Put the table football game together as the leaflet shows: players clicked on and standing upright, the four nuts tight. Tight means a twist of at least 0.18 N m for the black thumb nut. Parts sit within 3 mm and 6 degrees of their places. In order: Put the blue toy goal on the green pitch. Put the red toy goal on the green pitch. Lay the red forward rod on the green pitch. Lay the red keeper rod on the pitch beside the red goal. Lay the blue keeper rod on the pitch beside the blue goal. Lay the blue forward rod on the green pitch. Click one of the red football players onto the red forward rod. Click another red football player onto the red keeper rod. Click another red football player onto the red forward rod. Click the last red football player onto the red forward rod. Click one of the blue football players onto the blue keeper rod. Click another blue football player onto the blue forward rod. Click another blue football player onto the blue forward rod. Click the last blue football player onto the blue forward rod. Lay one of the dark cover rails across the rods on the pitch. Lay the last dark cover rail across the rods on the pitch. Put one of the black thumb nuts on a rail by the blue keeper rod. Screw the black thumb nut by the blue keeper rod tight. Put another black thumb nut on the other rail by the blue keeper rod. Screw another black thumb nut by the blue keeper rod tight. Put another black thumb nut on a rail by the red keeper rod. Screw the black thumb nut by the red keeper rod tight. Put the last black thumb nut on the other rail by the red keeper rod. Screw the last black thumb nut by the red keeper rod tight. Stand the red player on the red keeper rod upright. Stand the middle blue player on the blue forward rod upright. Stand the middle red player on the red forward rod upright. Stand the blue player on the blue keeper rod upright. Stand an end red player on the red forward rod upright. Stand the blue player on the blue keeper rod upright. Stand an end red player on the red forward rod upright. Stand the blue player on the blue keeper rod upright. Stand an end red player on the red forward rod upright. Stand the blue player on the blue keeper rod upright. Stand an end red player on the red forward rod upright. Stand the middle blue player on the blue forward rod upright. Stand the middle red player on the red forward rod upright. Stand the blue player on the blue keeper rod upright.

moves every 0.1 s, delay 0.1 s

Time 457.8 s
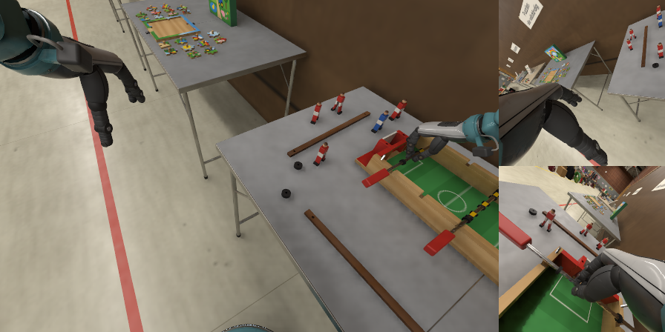C551 R619614360497600498451500587001t515538625i521554626m504554625e620551273 L449556329500600497492497400096t515512623i521394624m504394625e385539285

hold
hold
R500501499
R500503499499501501500
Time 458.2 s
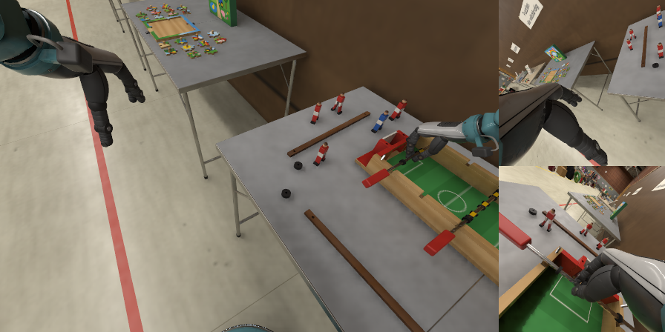C551 R619615360497600498451500587001t515538625i521554626m504554625e620551273 L449556329500600497492497400096t515512623i521394624m504394625e385539285

R500503500t500506497i500495498m500499499
R500502500
R500503500
R500504500
